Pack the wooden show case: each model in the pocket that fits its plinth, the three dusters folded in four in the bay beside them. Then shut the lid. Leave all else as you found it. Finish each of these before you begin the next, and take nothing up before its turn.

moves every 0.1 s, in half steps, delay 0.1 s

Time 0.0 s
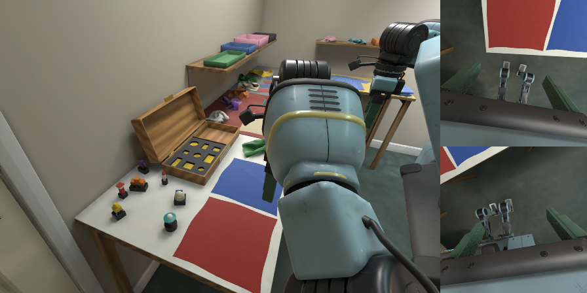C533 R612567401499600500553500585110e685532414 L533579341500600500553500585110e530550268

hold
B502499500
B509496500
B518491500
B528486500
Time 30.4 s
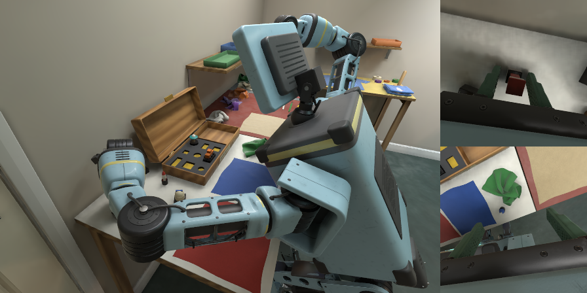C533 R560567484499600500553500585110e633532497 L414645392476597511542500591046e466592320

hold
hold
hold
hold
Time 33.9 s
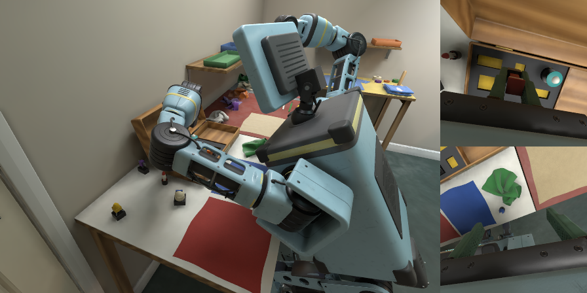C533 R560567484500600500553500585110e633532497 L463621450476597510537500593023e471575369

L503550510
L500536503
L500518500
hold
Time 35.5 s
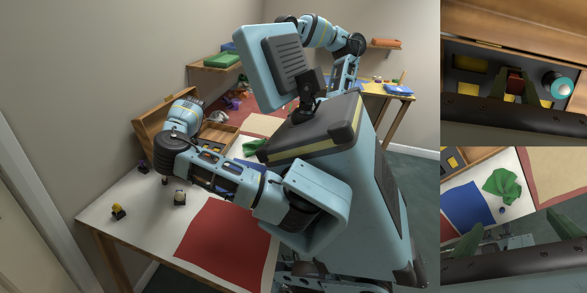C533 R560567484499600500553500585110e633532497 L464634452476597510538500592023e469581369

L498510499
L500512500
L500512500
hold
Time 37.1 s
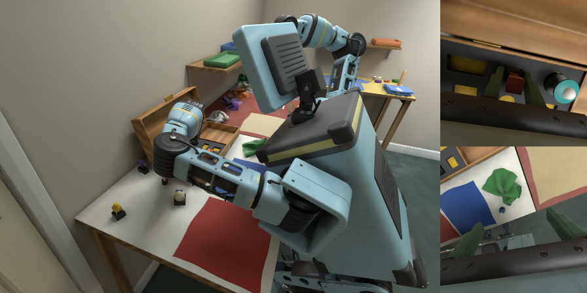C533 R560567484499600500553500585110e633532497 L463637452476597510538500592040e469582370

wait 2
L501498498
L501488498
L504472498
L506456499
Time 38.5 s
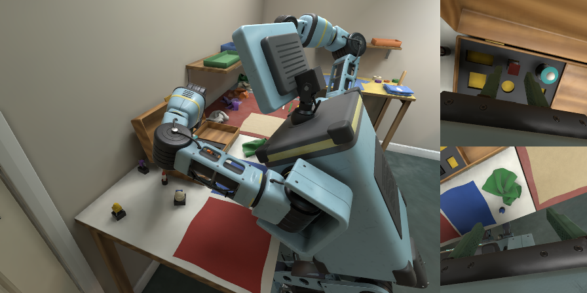C533 R560567484499600500553500585110e633532497 L465621451476597510538500592040e471576369

L494486484499516502508e496488475
L484474464500526503500
L477470450500532503504
L472476449502534501500
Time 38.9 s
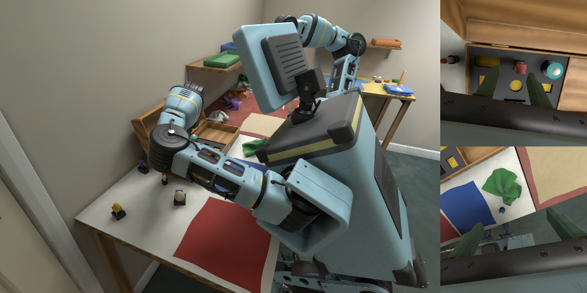C533 R560567484499600500553500585110e633532497 L462617444477596515554500584052e468574360

L474488457502534501504
L479496471502536501500
L485498480502536501504
L484500477504534501500
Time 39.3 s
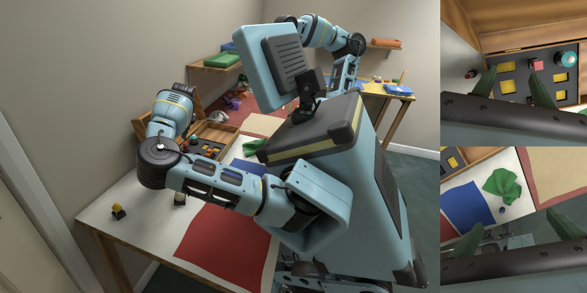C533 R560567484499600500553500585110e633532497 L458615437481596522574500567060e466576350

L480502469504534501503e494508452
L476502464503534502500e496510451
L474500464503534502504e496516453
L473502462503534500500e497522456
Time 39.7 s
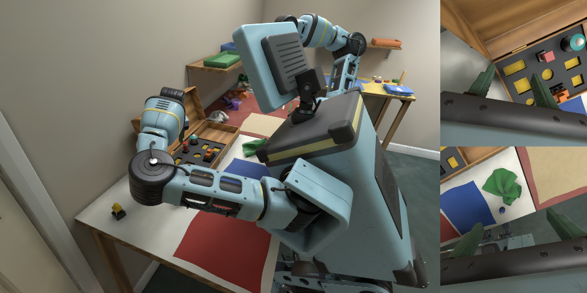C533 R560567484499600500553500585110e633532497 L453615430486595529589499546067e465579339

L473502462503536500504e499516456
L473502462503536502500
L475500463503534502504
L476502464503534500500
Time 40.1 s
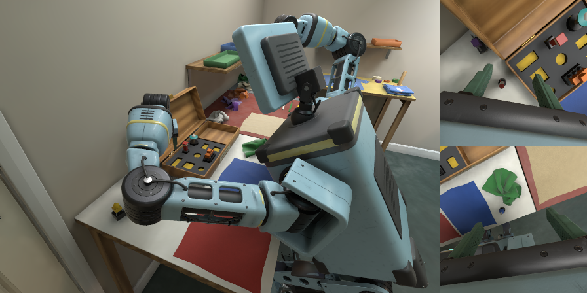C533 R560567484499600500553500585110e633532497 L447615422493594534598499522075e465583330

L479502468504536501503
L481502472503536502500
L482502477503534502504
L477506481504534501500
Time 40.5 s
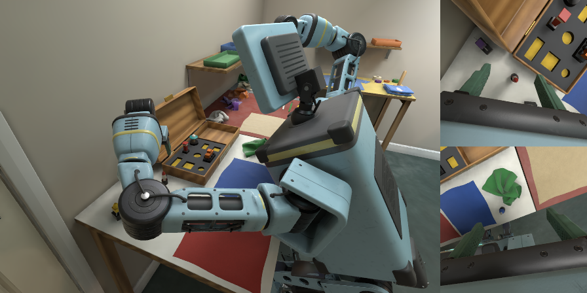C533 R560567484499600500553500585110e633532497 L443616416502593537600500496082e465586325

L468510483504534501503
L456516489503534502500
L452518498505536503504e494506525
L455522508505536503500
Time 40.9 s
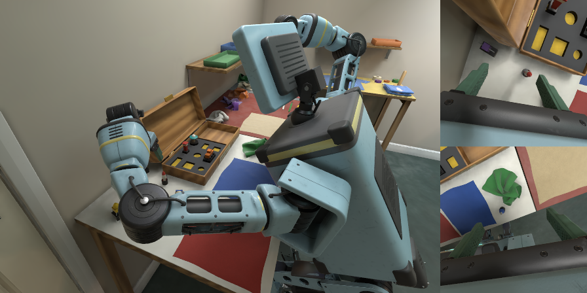C533 R560567484499600500553500585110e633532497 L435619413511592538595501470089e464589327

L464520514505534503503
L470524515506532502500
L473524518506530502500
L474538523503520502500
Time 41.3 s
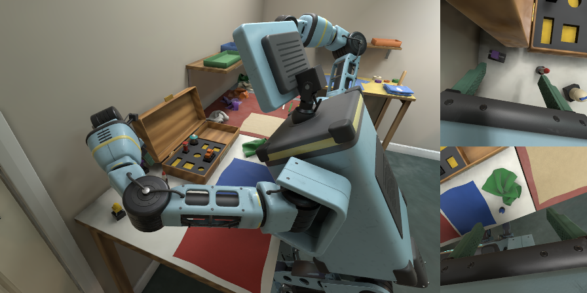C533 R560567484500600500553500585110e633531497 L427623416519591538585504448092e463591336

L479548529
L487544525
L495532518
L499516509
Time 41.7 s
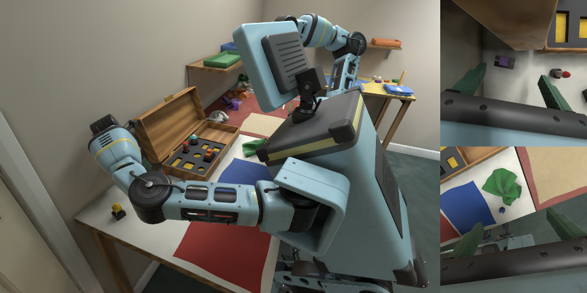C533 R560567484499600500553500585110e633531497 L424632421520590538583505445092e463595343

hold
L500500500
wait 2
L502504501
L502508504
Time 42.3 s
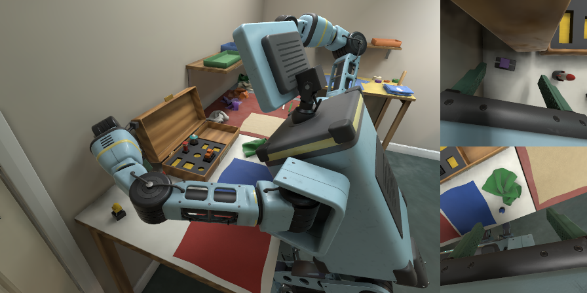C533 R560567484499600500553500585110e633531497 L424633422519591538583505445092e463596343

L502512504
L502512504
L502510504
L502510504
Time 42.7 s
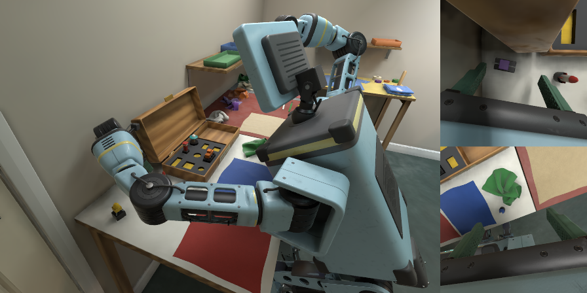C533 R560567484499600500553500585110e633531497 L425635423519591538583505445092e463597343

L502510504
L502510504
L502510504500498500500e497500500
L502512504e497500500
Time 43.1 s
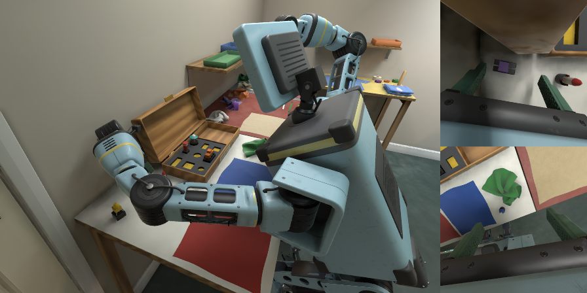C533 R560567484499600500553500585110e633532497 L425637424519591538583505445092e463598343

L502510504
L502510504
L502512504
L502512504
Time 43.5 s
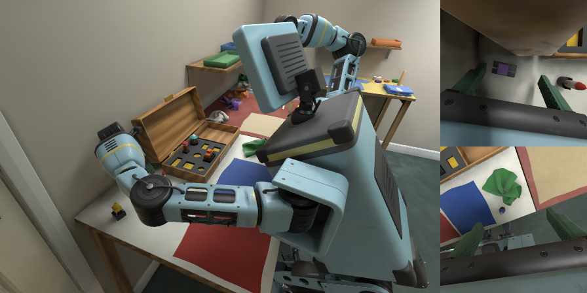C533 R560567484499600500553500585110e633532497 L426640424519591538584505446092e463599343

L502510504
L503510502
L503510502
L500512503
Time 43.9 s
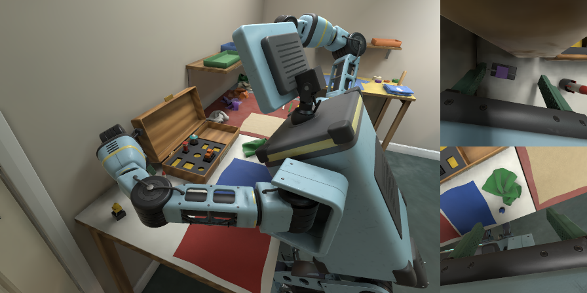C533 R560567484499600500553500585110e633532497 L427642425519591538584505446092e463600344

L500510503
L502510504
L503506502498500499488
L503504500
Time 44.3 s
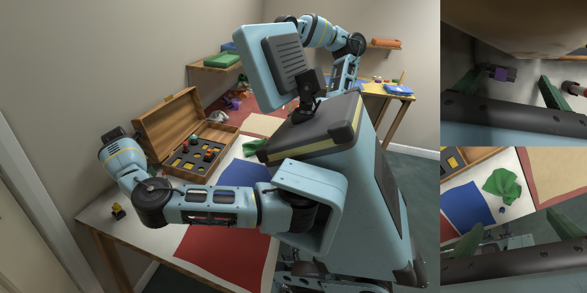C533 R560567484499600500553500585110e633532497 L427644426519591538584505446091e463601344

L501502498498500496483
L502502497496500495500
L503500500498500496487
L503500500498500496500
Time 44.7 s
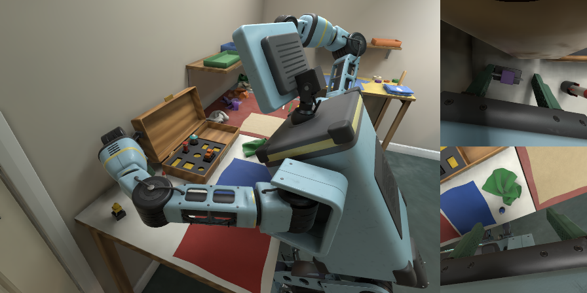C533 R560567484499600500553500585110e633532497 L427645425522591536584502446060e463601345

L503500500
hold
hold
L498500499500500500490
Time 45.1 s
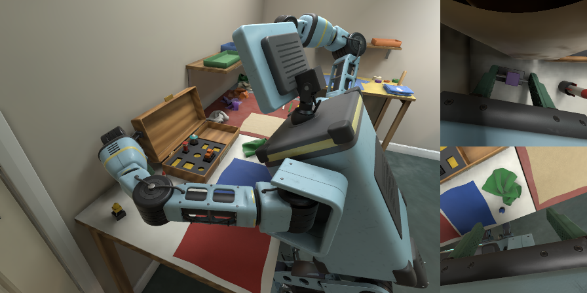C533 R560567484499600500553500585110e633532497 L428645425523591535584500446054e463601346

hold
L500500500
L502500501500500500493
hold
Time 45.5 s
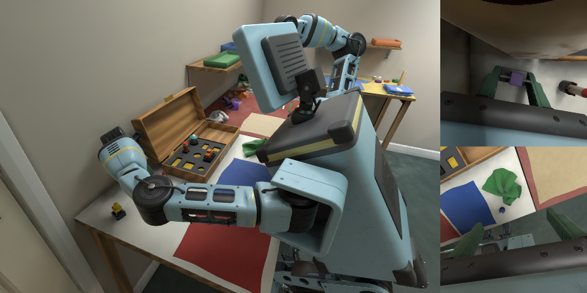C533 R560567484499600500553500585110e633532497 L428645425523591535584500446044e463601346

hold
hold
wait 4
L499482492
L498462486
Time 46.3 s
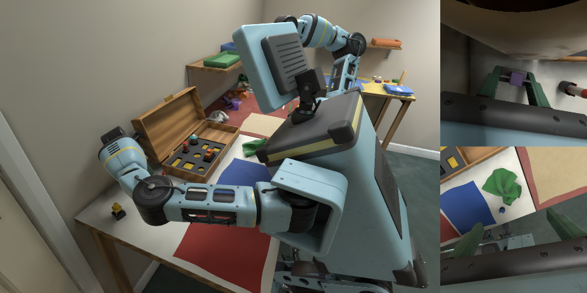C533 R560567484499600500553500585110e633532497 L428644425523591535584500446043e463600345

L502436477e497468483
L508422471e500460473
L518418464500490500500e501462450
L532424464498480499500
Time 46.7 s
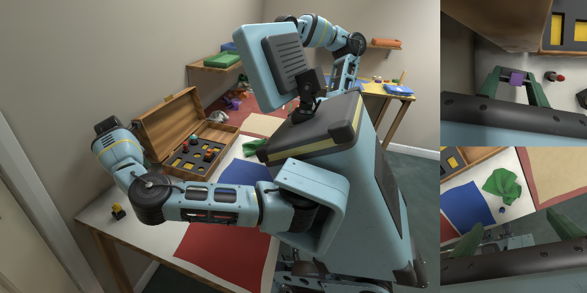C533 R560567484499600500553500585110e633532497 L429628419521591536585500448043e463593339

L548434470498476499500
L559442482500476500500
L552462495501472498500
L540480506501468498500
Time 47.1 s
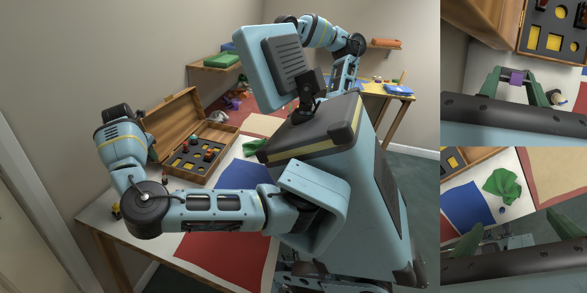C533 R560567484499600500553500585110e633532497 L440616415514591540594500466043e465589327

L532492513500466500500
L533494516500466500500e504488488
L536494518501466498500e504482491
L539494520500466500500e503482495
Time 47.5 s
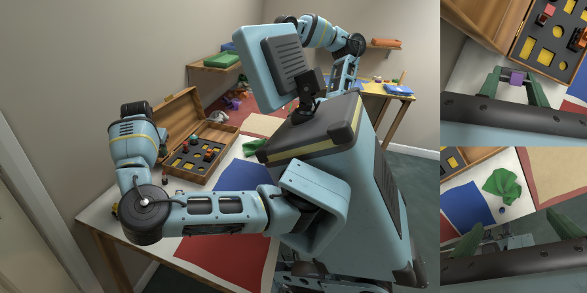C533 R560567484499600500553500585110e633532497 L447615418504591542600500491043e466586323

L543496523500466500500e501488506
L543498523500466500500e499488512
L544496524500466500500
L545496527500466500500
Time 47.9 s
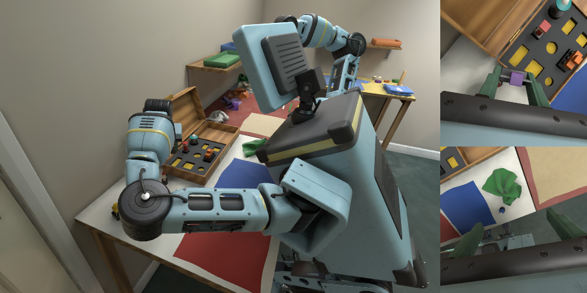C533 R560567484500600500553500585110e633532497 L457614423493591542599501516043e466583325

L544496531501466498500
L542498534500466497500
L538498536498466499500
L533500540499464502500
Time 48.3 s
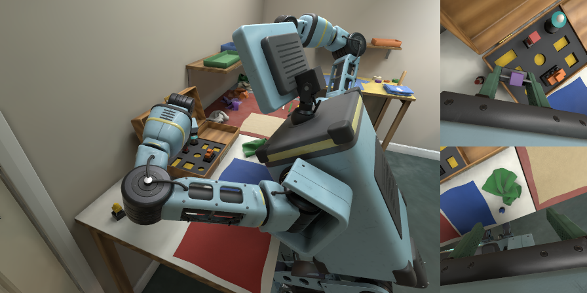C533 R560567484500600500553500585110e633532497 L466614430483591538592500540043e465580334

L532500545500464500500e504474561
L530500548500466500500e507472566
L529502552500466500500e512472574
L529502557502466501500e515476579
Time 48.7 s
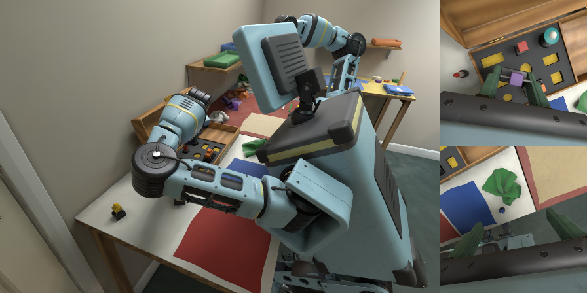C533 R560567484500600500553500585110e633532497 L472614440474591532578500563043e466574349

L531500556502466501500e519482581
L530502555500466500500e524486585
L529502552500466500500e527486580
L527502548500466500500e529490574
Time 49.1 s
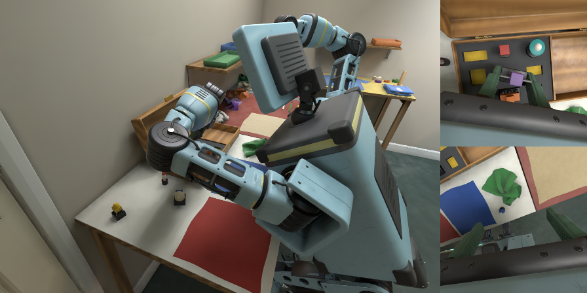C533 R560567484500600500553500585110e633532497 L478614452466591525560500580043e471570366

L522502538500466500500e529492564
L515508530500468500500e525496552
L518524534502476501500e525502552
L520542541502486501500
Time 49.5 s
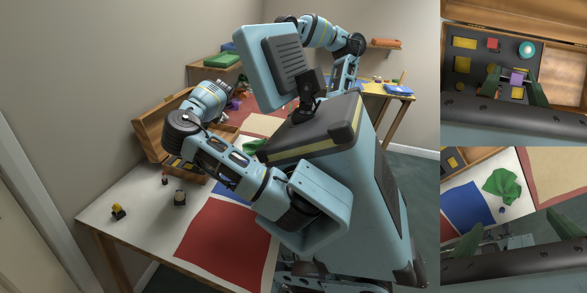C533 R560567484499600500553500585110e633532497 L483617460461591517540500592043e477570379

L513556534
L503560517
L498552506
L499536502500500500500
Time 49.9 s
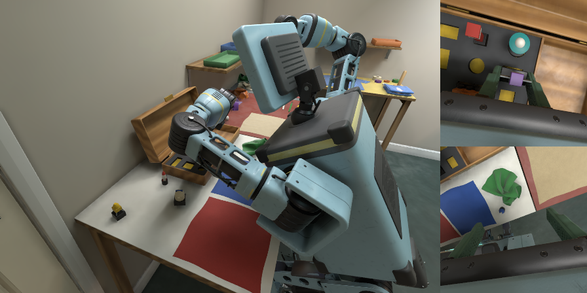C533 R560567484500600500553500585110e633532497 L484628465461591516538500593043e478576384

L500518500
L500506500
hold
hold
L500502500
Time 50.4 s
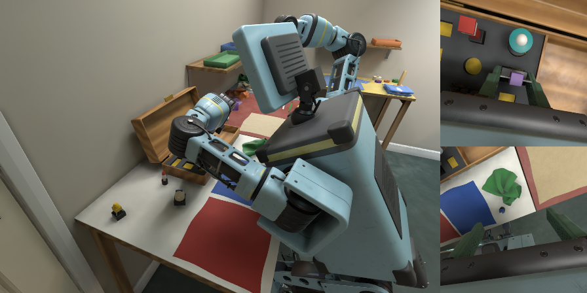C533 R560567484499600500553500585110e633532497 L484631465461591516538500593043e478577384

L500508500
L500512500
L499512502
L499510502
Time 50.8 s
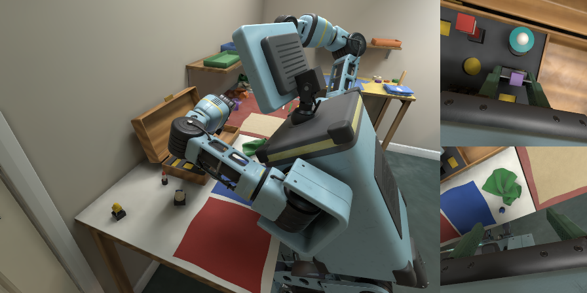C533 R560567484499600500553500585110e633532497 L484633465461591516538500593043e477578385

L500508500
L500508500
L500510500
L500510500e500500503
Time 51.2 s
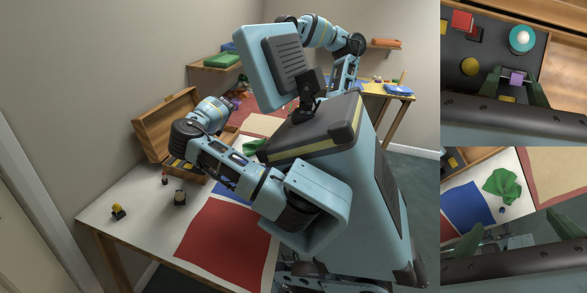C533 R560567484499600500553500585110e633532497 L484635465461591516538500593043e477580385

L500510500e502498501
L500510500
L500510500
R500500500 L500500500
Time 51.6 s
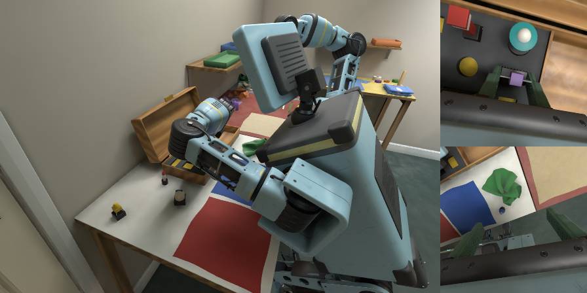C533 R560567484499600500553500585110e633532497 L484636465460590516538500593043e477579385

hold
hold
hold
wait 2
L500500500500500500512
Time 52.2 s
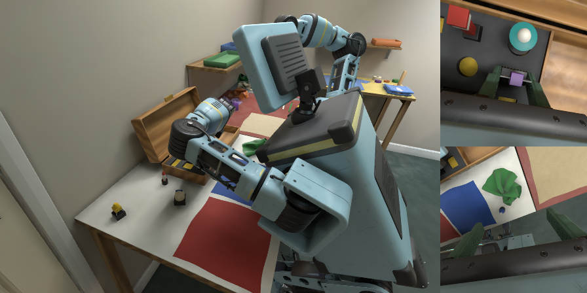C533 R560567484499600500553500585110e633532497 L484636465461591516538500593043e477580385

hold
hold
hold
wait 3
L503492500
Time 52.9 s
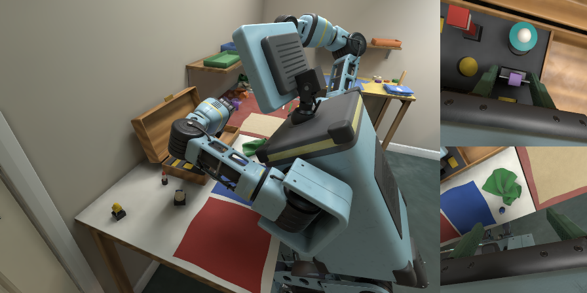C533 R560567484499600500553500585110e633532497 L484636465461591516538500593055e477580385

L504482498
L508468496
L511454495
L511448495
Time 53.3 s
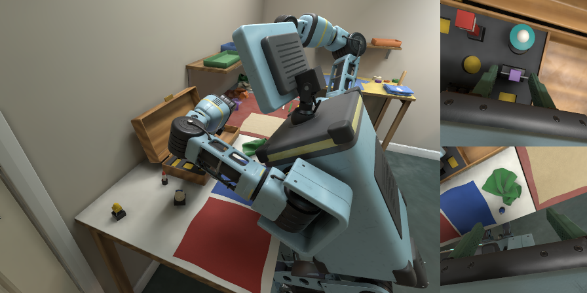C533 R560567484499600500553500585110e633532497 L485630464461590516538500593055e478576384

L511450495
L507464497
L503484500
hold
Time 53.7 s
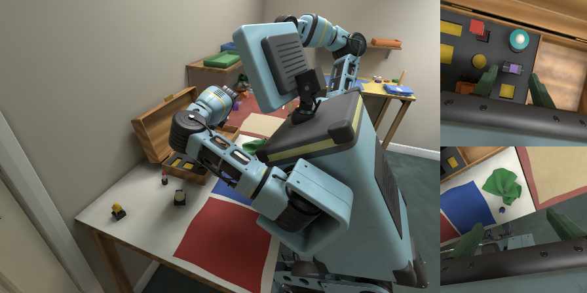C533 R560567484499600500553500585110e633532497 L487622464461591516538500593055e479573384

hold
L492488490498502499500
L483474476498502496500e489482470
L466470454498502496500
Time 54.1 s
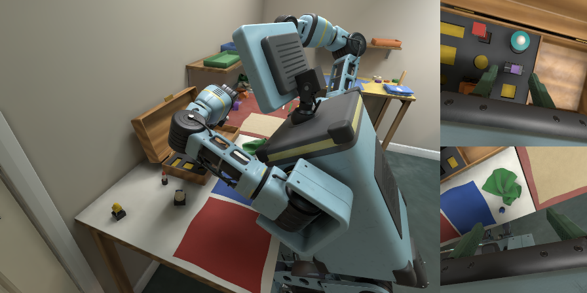C533 R560567484499600500553500585110e633532497 L485620461462591515538500592055e478571381

L454474436498504496500
L448484427498508496500
L447494426497510493500e466506415
L445502425496508492500e472506414
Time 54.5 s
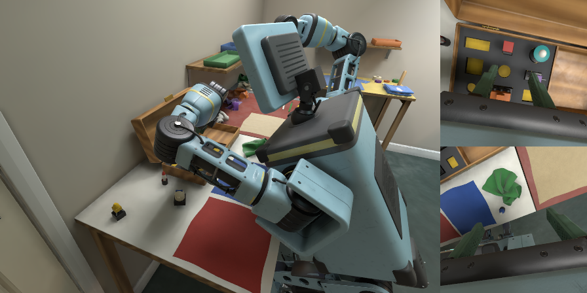C533 R560567484499600500553500585110e633532497 L475616447466593516543500590055e471571365

L445502425496506495500
L448502424496506495500
L448504424496506495500
L445504425498506496500
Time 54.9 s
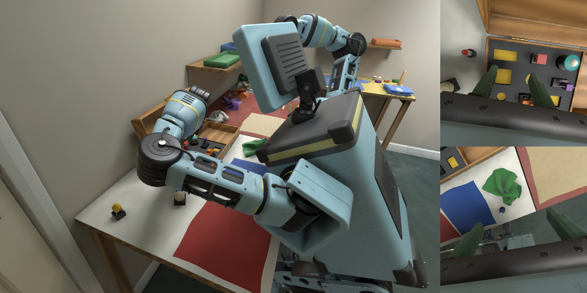C533 R560567484499600500553500585110e633532497 L463617430470594515548501588055e466574347

L445502425498506496500e496512422
L448502424496506495500e501510422
L448502424496504495500e503512429
L445502425498504496500
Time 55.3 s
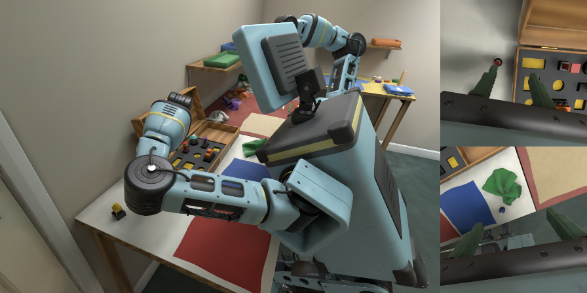C533 R560567484499600500553500585110e633532497 L452617414474595515551501586055e466577330

L445502425498506496500
L446502423496506495500
L448502424496506495500
L447504426498506496500e515510447
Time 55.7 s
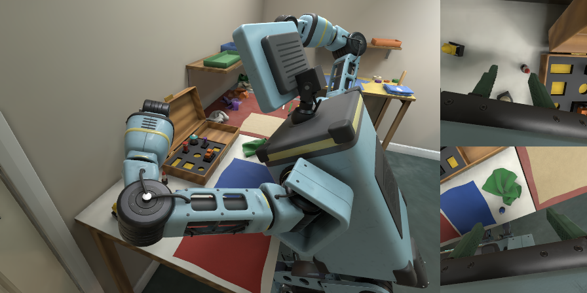C533 R560567484499600500553500585110e633532497 L440617398478597514555500583055e468581317

L447504426498506496500e515506454
L448502424496506495500
L448504424496508495500
L448516427498506496500
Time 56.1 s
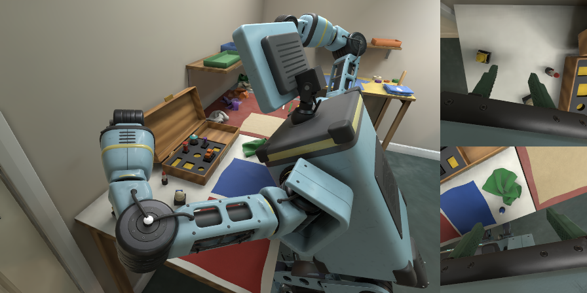C533 R560567484499600500553500585110e633532497 L429618382482598513560500580055e471584307

L451528434497504498500
L464544450
L479552468
L487548484
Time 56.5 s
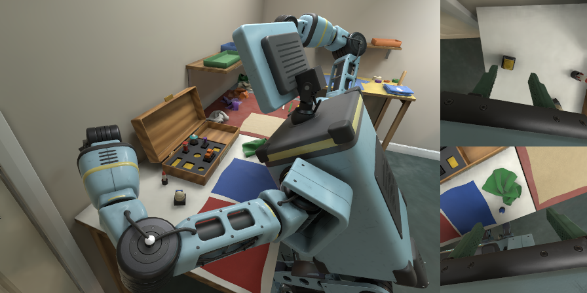C533 R560567484499600500553500585110e633532497 L421627371484598512561500579055e473588302

L493536493
L498518499e502498494
hold
L500498500
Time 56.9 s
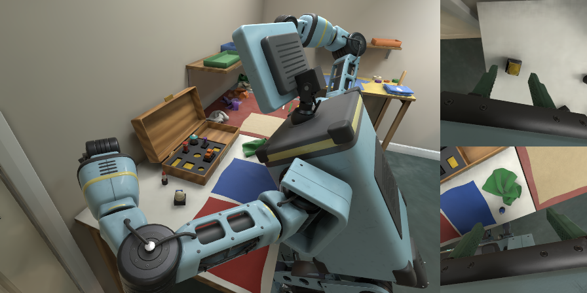C533 R560567484499600500553500585110e633532497 L420632370484598512561500579055e474589301

hold
L500502500
L500510500
L499522502
L496534502
